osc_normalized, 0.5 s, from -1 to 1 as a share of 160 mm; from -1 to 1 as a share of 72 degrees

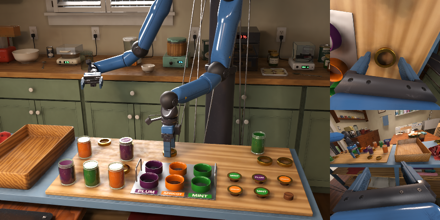R 469 -407 182, 57 81 -17, 82 -58 0, 86. L 472 233 39, 0 0 -100, -80 -59 0, 78. Base. Camera 1359 1242 731, -61 -71 -36, -76 66 -2

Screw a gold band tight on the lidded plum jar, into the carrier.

[0.000, 0.000, 0.000, 0.000, 0.000, 0.000, -0.83, -0.002, 0.002, -0.051, 0.000, 0.000, 0.000, -0.67, 0.000, 0.000, 0.000]
